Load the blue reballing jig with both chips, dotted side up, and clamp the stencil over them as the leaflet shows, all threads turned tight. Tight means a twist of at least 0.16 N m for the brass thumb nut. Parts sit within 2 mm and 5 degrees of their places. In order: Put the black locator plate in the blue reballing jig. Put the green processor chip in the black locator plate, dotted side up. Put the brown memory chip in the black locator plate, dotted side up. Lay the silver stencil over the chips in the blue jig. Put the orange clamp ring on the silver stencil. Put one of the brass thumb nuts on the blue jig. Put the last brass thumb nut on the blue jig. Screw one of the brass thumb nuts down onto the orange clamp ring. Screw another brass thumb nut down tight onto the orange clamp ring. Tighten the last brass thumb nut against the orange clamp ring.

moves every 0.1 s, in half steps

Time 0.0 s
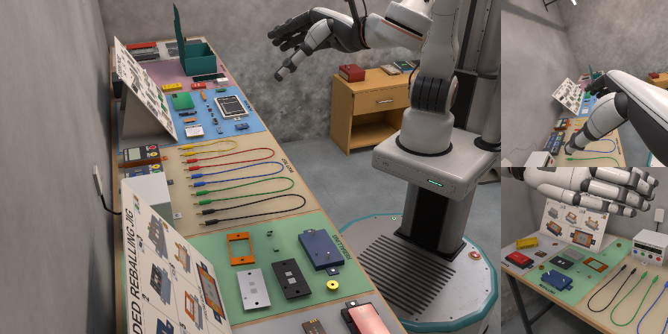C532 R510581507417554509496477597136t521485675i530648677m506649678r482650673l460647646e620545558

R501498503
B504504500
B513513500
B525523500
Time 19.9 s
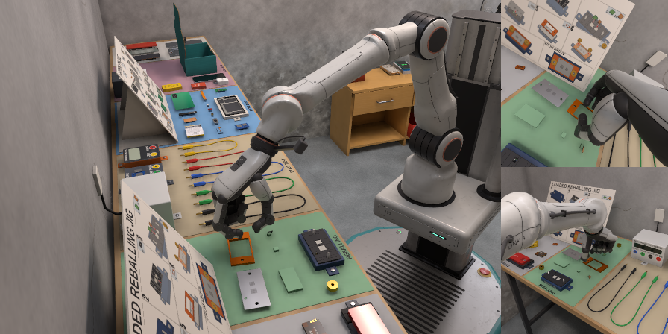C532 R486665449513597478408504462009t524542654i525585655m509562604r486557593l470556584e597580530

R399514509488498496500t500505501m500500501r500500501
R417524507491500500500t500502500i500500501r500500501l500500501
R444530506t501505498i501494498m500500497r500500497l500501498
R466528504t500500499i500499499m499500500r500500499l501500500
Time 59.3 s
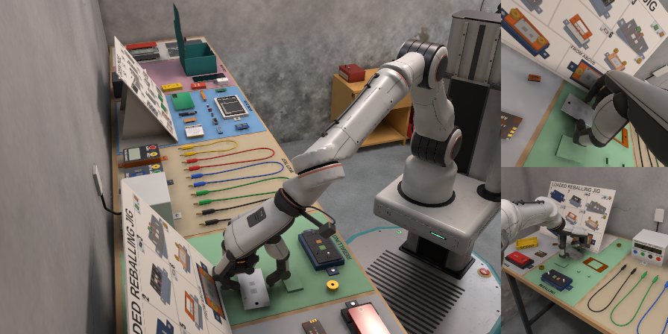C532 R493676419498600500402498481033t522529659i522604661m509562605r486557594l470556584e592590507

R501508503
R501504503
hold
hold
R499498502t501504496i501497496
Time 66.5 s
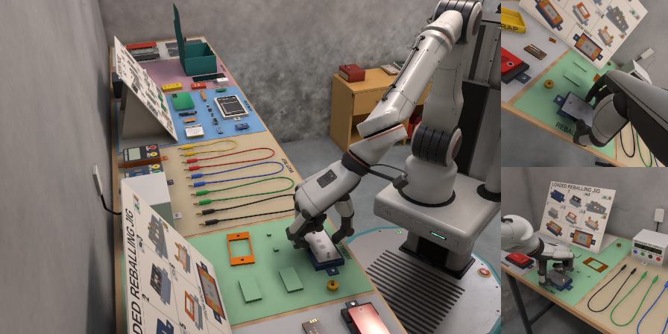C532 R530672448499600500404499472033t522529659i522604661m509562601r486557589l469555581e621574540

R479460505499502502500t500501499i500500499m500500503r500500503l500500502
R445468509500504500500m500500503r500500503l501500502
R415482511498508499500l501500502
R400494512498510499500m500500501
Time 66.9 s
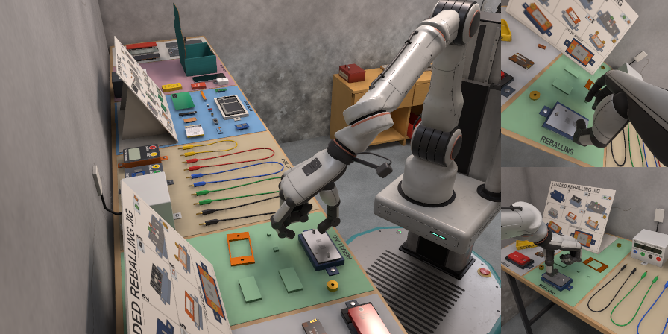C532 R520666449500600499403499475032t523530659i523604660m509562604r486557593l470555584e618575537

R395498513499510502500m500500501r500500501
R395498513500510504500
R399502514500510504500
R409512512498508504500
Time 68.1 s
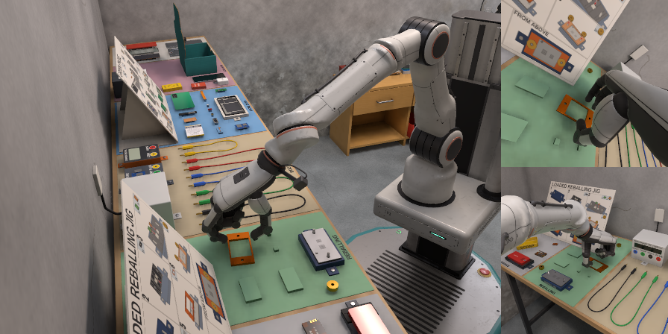C532 R484672453499600500401498485031t522530658i523603660m509562605r486557594l470555584e597581524

hold
hold
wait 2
R504506488
R505512478499500502500
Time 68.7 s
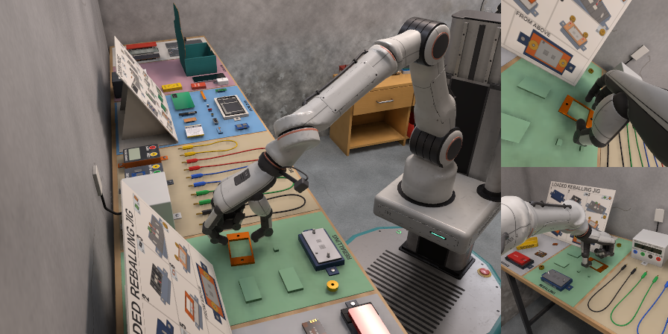C532 R484673452498600499401498485031t522530658i523603660m509562605r486557594l470555584e596582523

R502520483
R500520496
R502520501
R502512501
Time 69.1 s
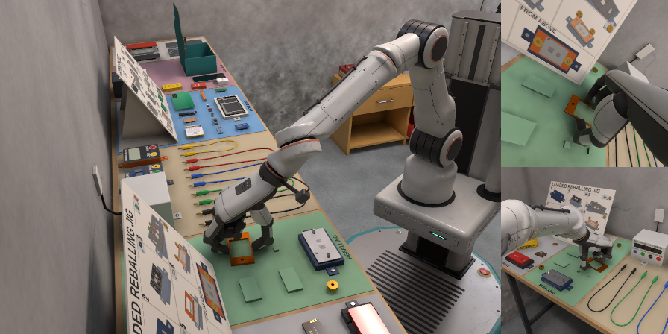C532 R485677449498600499401498484031t522530658i523603660m509562605r486557594l470555584e595583522

hold
R501506503
hold
Rt502506497i501495497
Rt502511497i502489497
Rt502511497i501494498
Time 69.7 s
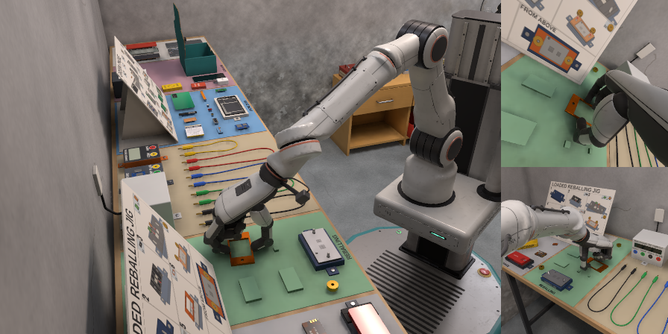C532 R485678449498600499401498485027t523532656i523600658m509562605r486557594l470555584e595583521

Rt500501501i500499500
Rt500502500m500500497r500500498l500500498
Ri500498499m500500496r500500496l500501497
Rm500500496
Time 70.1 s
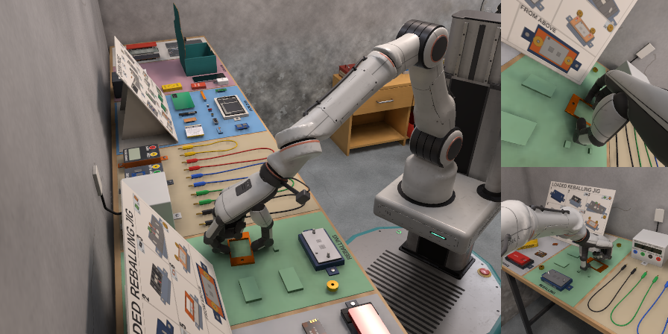C532 R485678449498600499401498485028t523532656i523600658m509562602r486557591l469556582e595583522

Ri500498500r500501497l501501498
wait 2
R501498503
R501492503
R501476503
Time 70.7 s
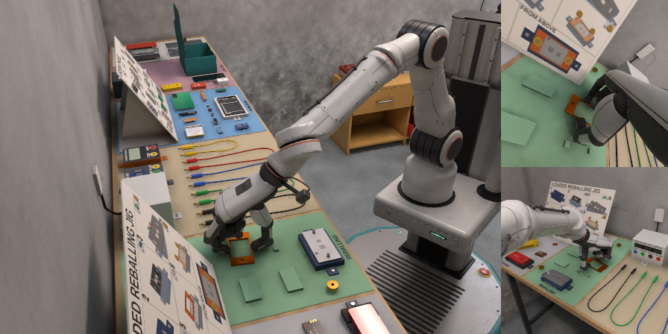C532 R485677449498600499401498485027t523533657i523600658m509562601r486558589l470557581e595583522

R504460502t500503499i500498498m500500499
R513446500m500500498r500500499l500500499
R527446496500498500500t500504499i501497498
R553462495500494500500i501496499m500500498r500500498l500500498
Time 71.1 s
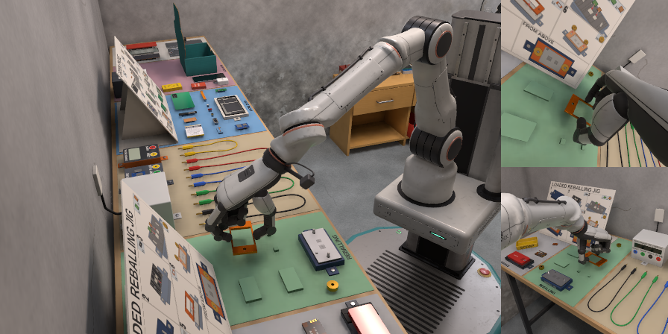C532 R487668449497600499401497484027t523533656i523600657m509562599r486558588l469557580e599581524

R578482495500492500500t500505498i501495498m500500498
R590494494500492500500t500506498r500501498
R591498492501492498500i500494498m500500498r500501498l501500499
R590500494501492498500t501507498i501493498l501501499
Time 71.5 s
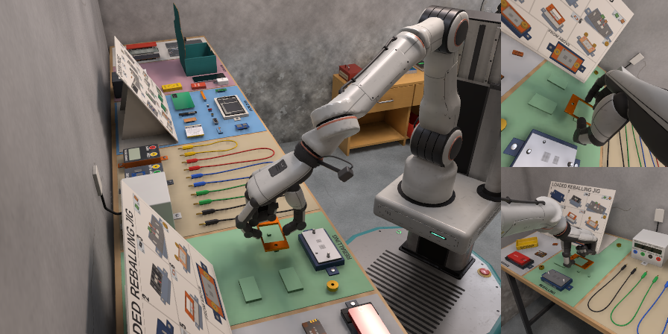C532 R506665447497600499402497478027t523533656i523600657m509562597r486559586l469557578e610576531

R590500494499492497500t501508498m500500498r500501498l501501498
R585502494499494497500t500509497i501492497
R578506495502494496500
R561510497t500510497i501491497m500501498r499500498l500500499
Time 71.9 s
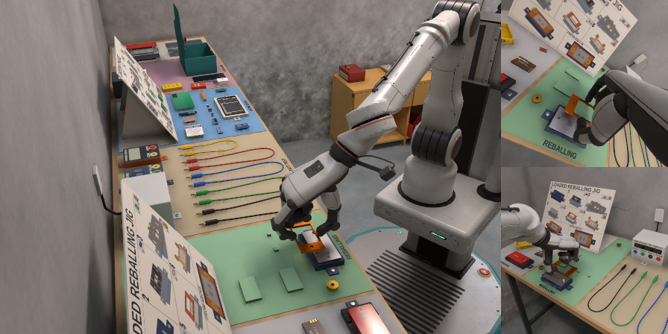C532 R524666446497600499404497473027t523533656i523600657m509562595r486559584l470558576e619574538

R545512497
R526508498499498497500t501511496i502489496m500501498r499501498l500500499
R513506500
Rt501512496i502488496m500500498r500501498l501501499
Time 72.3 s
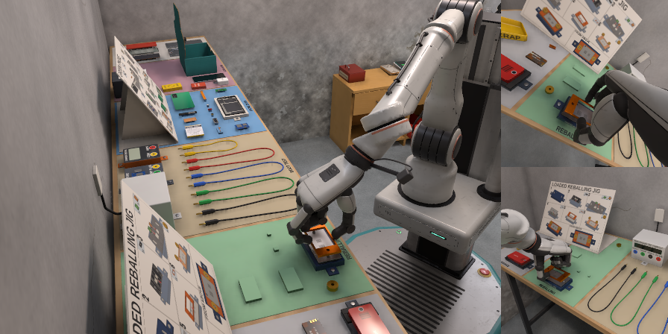C532 R531668446498600499404497472028t523533656i523600657m509563593r485560583l469558575e621574540

R502500501
Rt501514496i502487496m500500498r500501498l500501498
hold
hold
Rt501515495i502486495m500501499r500501499
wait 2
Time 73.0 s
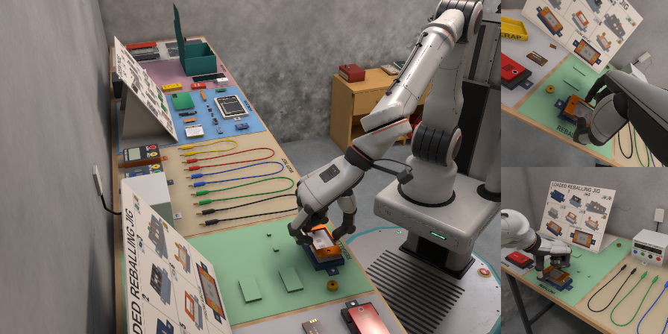C532 R531668446498600499404498472028t523533656i524600658m509564590r486561580l469559573e621574540

hold
R501498503496502498500
R500500504495502497500
R500502504
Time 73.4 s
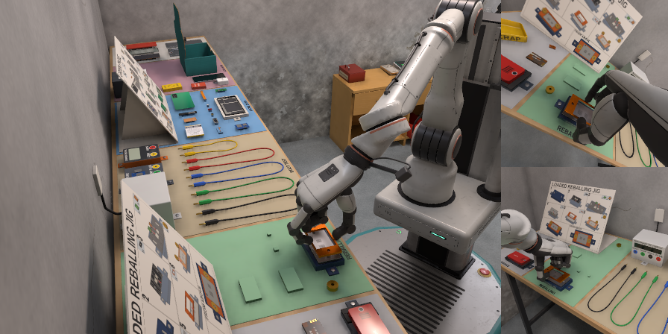C532 R531669446500600497404499473028t523533656i524600658m509564590r486561580l469559573e622574541

hold
R500502500
R500504500
hold
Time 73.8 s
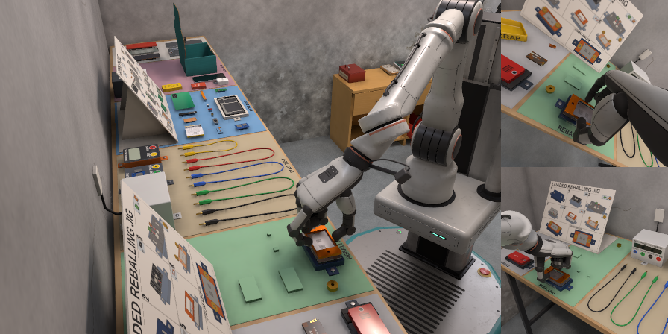C532 R531670446500600497404499473028t523533656i524600658m509564590r486561580l469559573e621574540

R501504503
R501506503
R499506502
R499506502
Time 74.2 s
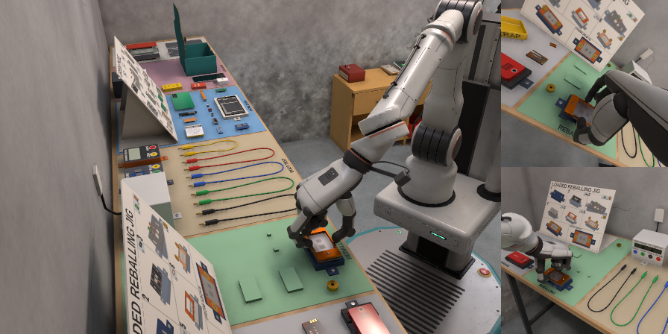C532 R531671446500600497404499473028t523533656i524600658m509564590r486561580l469559573e621574540

R501506503
R502504501
R500502500
hold
hold
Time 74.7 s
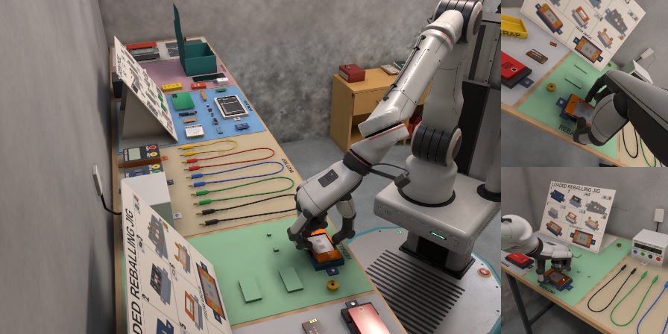C532 R531672446499600497404499473028t523533656i523600658m509564590r486561580l469559573e621574540

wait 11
Rt501512496i502489496m500500499r500500499l500500499
Rt500505499i500496499l500500499
R501498503t500500501i500500501m500500501r500500501l500500501
Rt498499502i499501503m500500501r500500501l500500501
R499494502t499499502
R497480501t500499502
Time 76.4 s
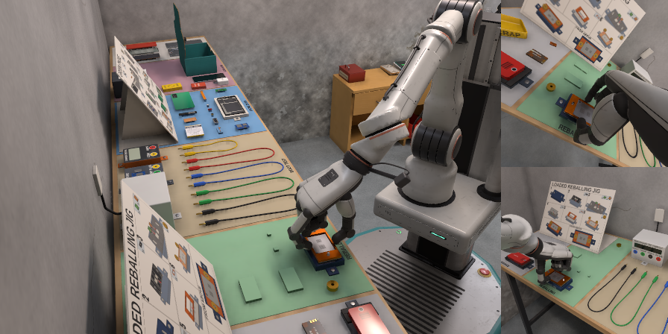C532 R531672446500600497404499473029t522532658i523601660m509564590r486561581l468559573e621574540

R493464501t501500497i500500496m500498516r500496513l502496511
R464464508t502504496i501497496
R430480516i501497497m500499512
R407492520502500501500i500496500
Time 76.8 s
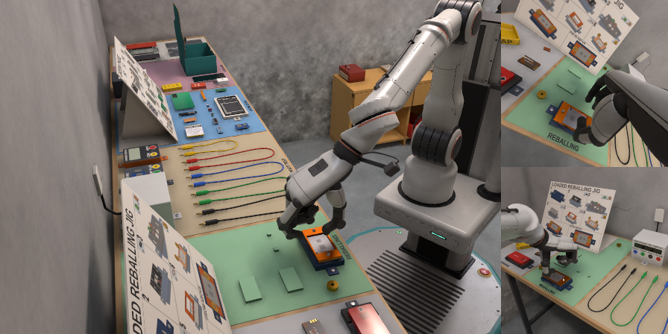C532 R523666447500600497404499473024t524535655i524599657m509562605r486557593l470555584e619574539

R399496523i501495500
R399498523t500502500
R398500520t500503500i500498499
R398498515500500504500t501509498i501493497m500500496r500501497l501501498
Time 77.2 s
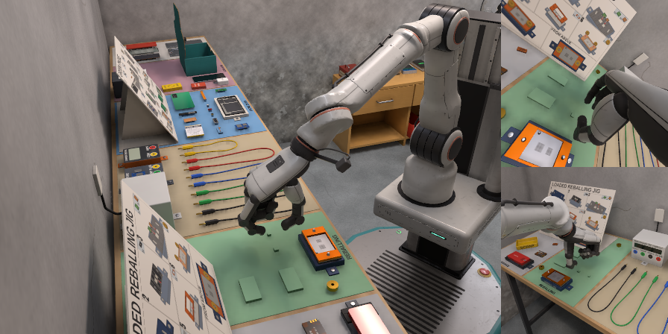C532 R501665451500600498404499473020t524537655i524595656m509562606r486557593l470555584e608577531

R399498511t500502500i500499500m499500500r500500501l500500501
R398498504500500504500t500502499i500496499m500500499r500500499l500500499
R397500497t500497501i500503501m500500502r500500502l500500501
R396498487500500504500i500502501
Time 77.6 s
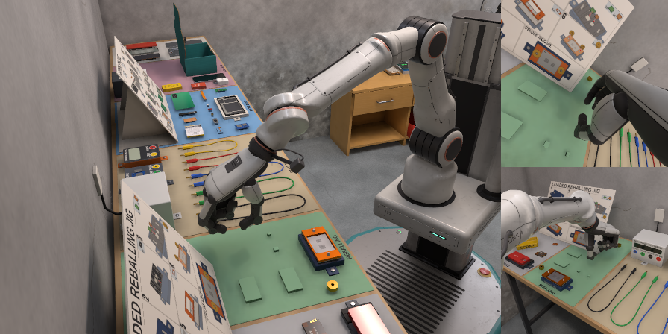C532 R478665452499600498404499472014t524541654i525592655m509562604r486557593l469555584e593582524

R399498481
R399498477m500500501
R402500474499500506500
R410506474
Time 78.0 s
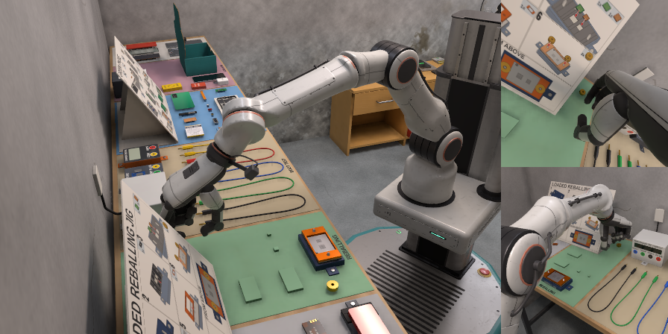C532 R456665447498600499404498472017t524539655i525594657m509562605r486557594l470556584e576595516

R419516477
R444526486
R466530491
R483522493
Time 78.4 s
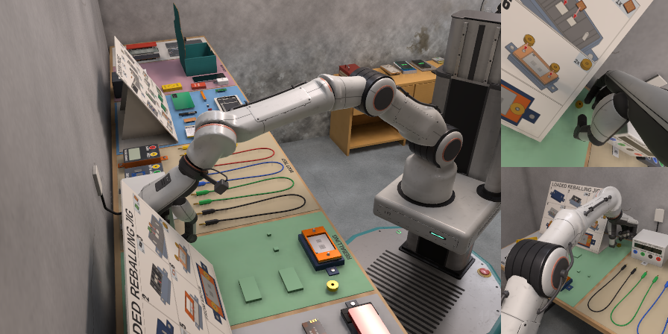C532 R443671443497600499404497472017t524539655i525594657m509562606r486557594l470556584e565608511

R491512495
R496504498
hold
R503498499
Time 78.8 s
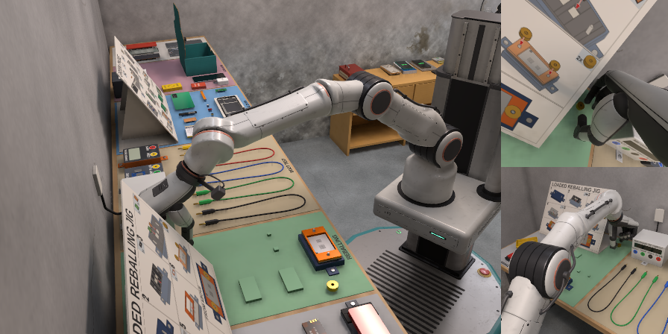C532 R441673443496600498404496472017t524539655i525594657m509562606r486557594l470556584e564609510

hold
hold
hold
hold
R488502493
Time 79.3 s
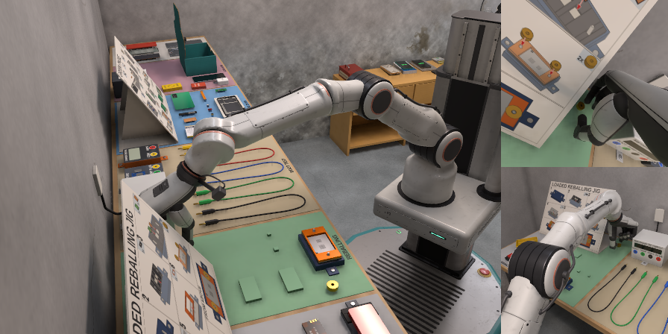C532 R441673442496600498404496472017t524539655i525594657m509562606r486557594l470556584e564609510

R478506486
R483518489503502499500
R494522494
R500520500
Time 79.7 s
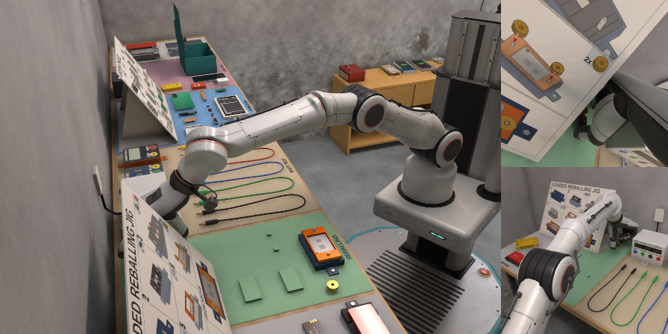C532 R438677440497600500404497473017t524539655i525594657m509562606r486557594l470556584e560616507

R501514503
hold
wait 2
Rt500506500i500494500
Rt500512500i501489500
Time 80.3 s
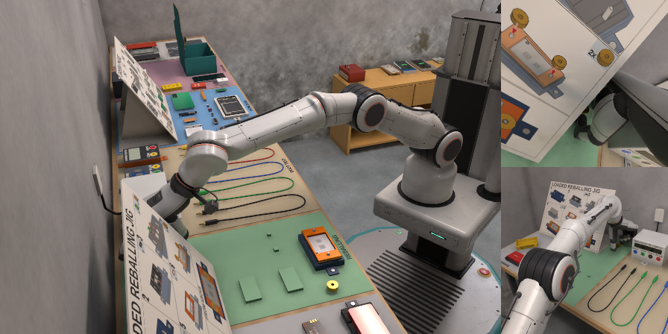C532 R438678440496600500404496473016t524540655i525593657m509562606r486557594l470556584e560616507

Rt500501500i500498500
Rt500501499i500499499m500500498r500500498l501500499
Rt501502498i501497497m500500495r500500496l501501496
Rt501507497i501493497r500500496
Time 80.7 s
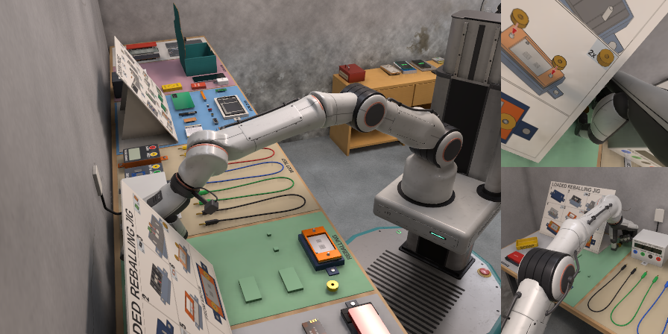C532 R438678440496600500404496473008t524545654i525588656m509562603r486557592l470556583e560616507

Rm500500495r500500496l501501496
R502498501t500506498m500500496r500500496l501501497
Ri501495498m500500496r500500496l500501497
Rm500500496r500501496l500501497
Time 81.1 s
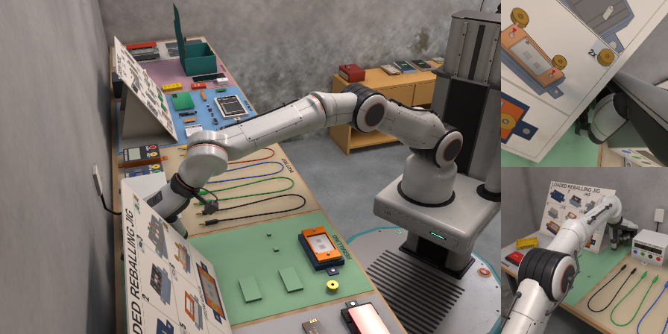C532 R438678440496600500404496473006t524547653i525587655m509562597r486557587l470557578e560616507

Rt501506498i501494498m500500496r500501496l500501497
Rm500500496r499501496l500501497
Rm500500496r499501496l500501497
hold
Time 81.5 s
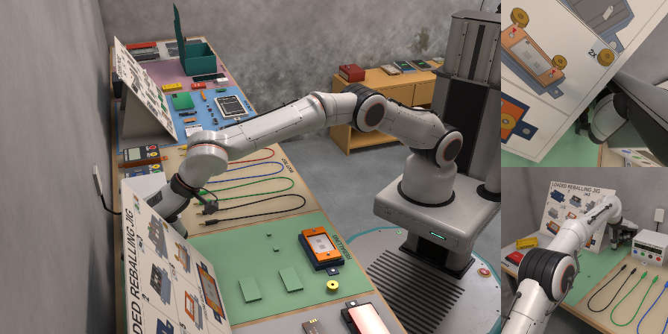C532 R438678440496600500404496473006t524547654i525586656m509562592r486559582l469559574e560616507

Rt501507498m500501497r500502498l500501498
R502496501
R502492501
R502480501
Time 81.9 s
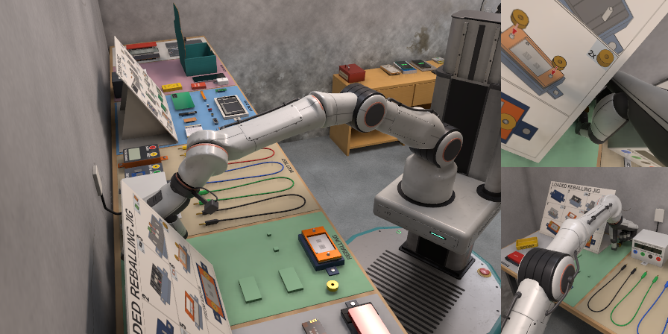C532 R438678440496600500404496473006t524547654i525587656m509563589r486560580l469560572e560616507

R502466501
R510452503
R526446507
R546452511
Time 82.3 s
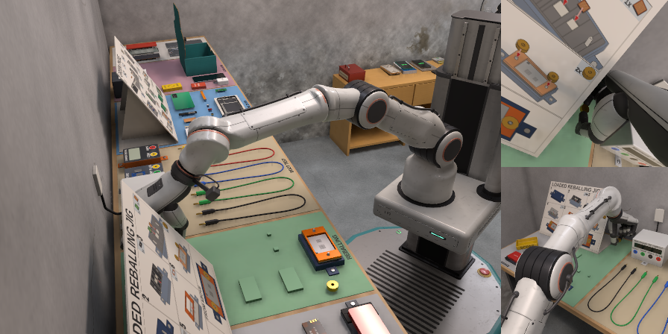C532 R440669441496600499404496473006t524547654i525587656m509563589r486560580l469560572e562613508

R564476516
R573494521
R582500524
R590498524
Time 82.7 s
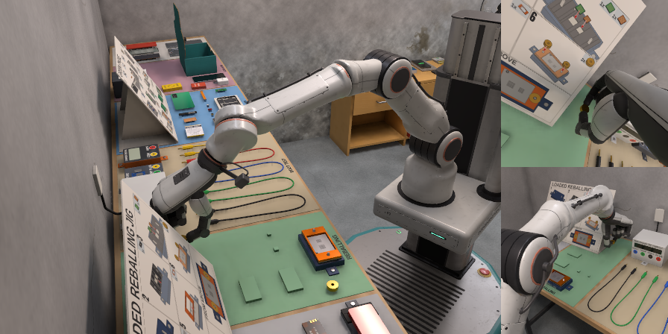C532 R455666445496600499404495473006t524547654i525587656m509563589r486560580l469560572e576595515

R594498524
R591498525
R591500525
R592500520
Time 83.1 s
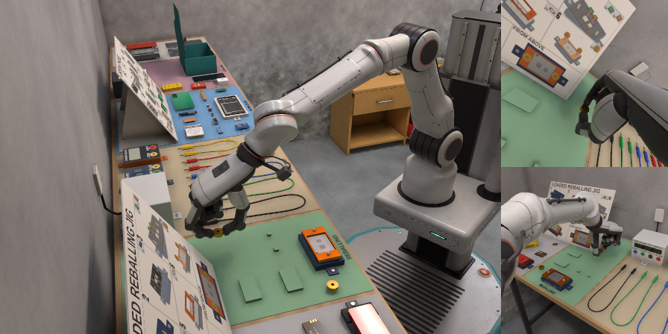C532 R475666450495600499404495473006t524547654i525587656m509563589r486560580l469560572e592583523

R592498518
R593498517
R594498515
R592498511
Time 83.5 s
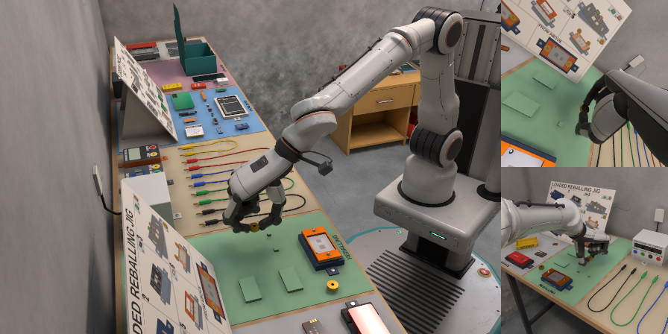C532 R496666454495600499404495473006t524547654i525587656m509563589r486560580l469560572e607577531

R592498511
R593500509
R589500507
R582502508
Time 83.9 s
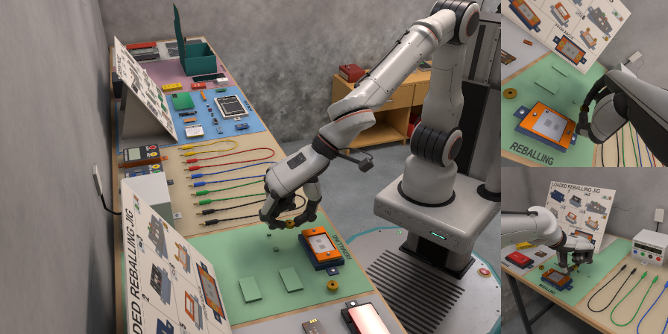C532 R516667457495600499404495473006t524547654i525587656m509563589r486560580l469560572e620574540

R564506508
R547512505
R529510502
R515506501
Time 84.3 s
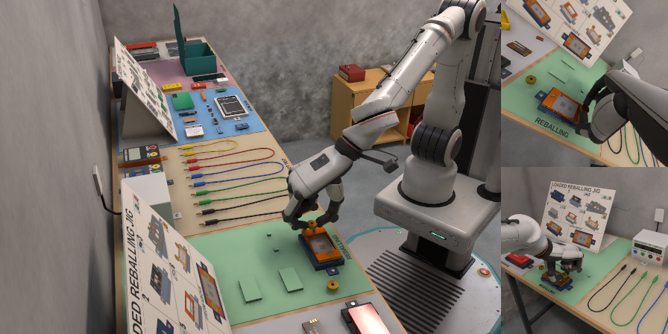C532 R527669458496600499404495473006t524547654i525587656m509563589r486560580l469560572e626574546

hold
hold
hold
hold
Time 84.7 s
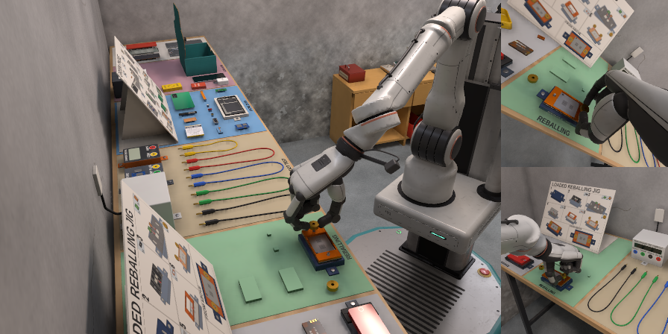C532 R527669458496600499404496473006t524547654i525587656m509563589r486560580l469560572e625574546

hold
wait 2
R503500504499498497500
R503502504
R501504503
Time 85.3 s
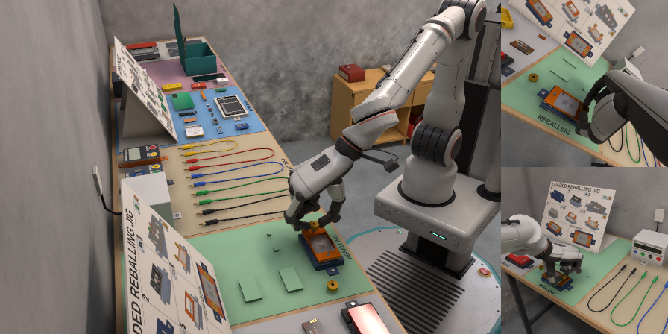C532 R528669458498600499404497472006t524547654i525587656m509563589r486560580l469560572e626574546

R501504503498500499500
hold
R500502500
R500502500
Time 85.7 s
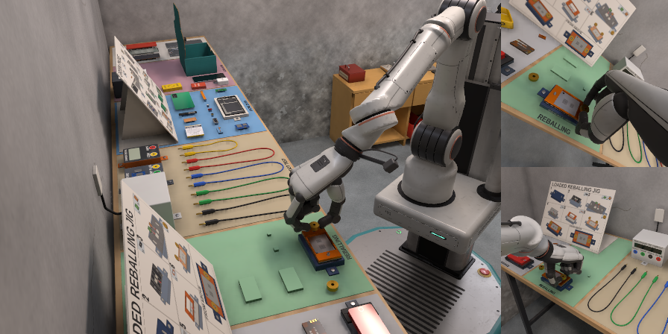C532 R528670458498600498404498472006t524547654i525587656m509563589r486560580l469560572e625574546

R502502501
R502500501
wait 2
Rt501503499i500497499m500501500
Rt501500500i500499500m500501500
Rt500499500i500501500m500499500
Rt500498500i500501500m500499500
Rt500498500i500502500
Rt500497500i500503500
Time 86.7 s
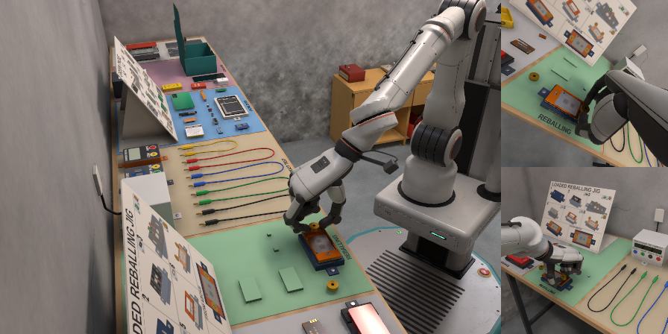C532 R528671458498600498404498472010t524545654i525590656m509563589r486560580l469560572e625574546

Rt500495500i499506500m500499506r500499502l501497503
Rt500495500i499504500m500498510r500497509l500498504
Rm500498510l501497508
Rm500501509r500499505l500499504
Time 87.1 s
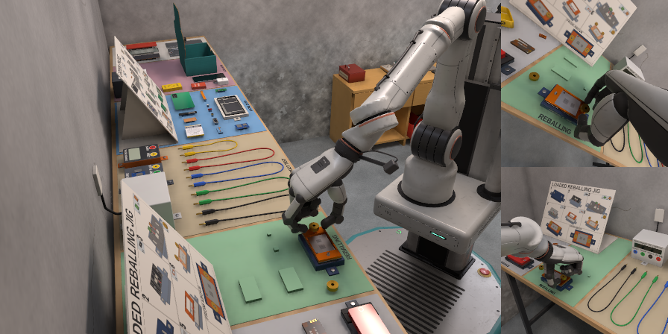C532 R528671458498600498404498472016t524540654i524594656m509560600r486557588l469556579e625574546

Rm500501506r500500503l501497505
Rm500501504r500500503l501499504
hold
Rr500500503l501500502
Rm500500501l500500502
